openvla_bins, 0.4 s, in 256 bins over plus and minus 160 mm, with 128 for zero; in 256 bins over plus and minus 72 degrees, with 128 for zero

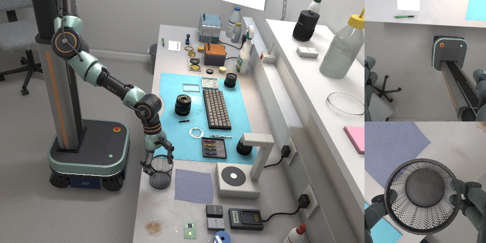R -78 161 1055, 13 88 45, -70 40 -59, 71, tips 0 -47 146, 12 41 146, -12 41 146. L -158 -815 1509, -12 75 65, 0 66 -75, 126, tips 0 75 145, 12 -74 147, -12 -74 147. Camera 892, 11 -75 -65

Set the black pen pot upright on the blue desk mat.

129 125 125 128 128 128 111 128 125 129 128 130 128 128 130 127 128 128 128 128 128 128 255 128 128 128 128 128 128 128 128 128
